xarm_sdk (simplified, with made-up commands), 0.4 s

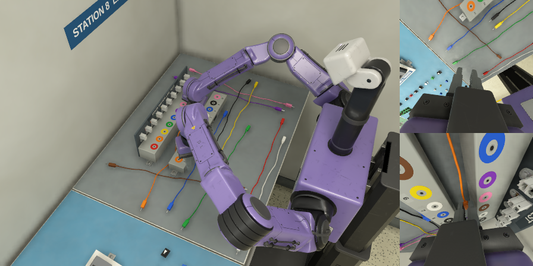R 623 -231 60, 23 -43 -87, 97 2 25, 11. L 439 159 232, 0 0 -100, -77 -64 0, 21. Base. Camera 149 740 1149, 27 -59 -76, -91 -42 0
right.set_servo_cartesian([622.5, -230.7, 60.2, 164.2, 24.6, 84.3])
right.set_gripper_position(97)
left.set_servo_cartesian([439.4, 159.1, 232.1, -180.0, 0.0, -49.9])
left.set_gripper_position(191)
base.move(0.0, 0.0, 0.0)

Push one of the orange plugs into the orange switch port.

right.set_servo_cartesian([623.0, -203.9, 109.6, 156.8, 6.6, 79.6])
right.set_gripper_position(0)
left.set_servo_cartesian([439.4, 159.2, 232.1, -179.9, 0.0, -49.9])
base.move(-0.1, 0.0, 0.0)
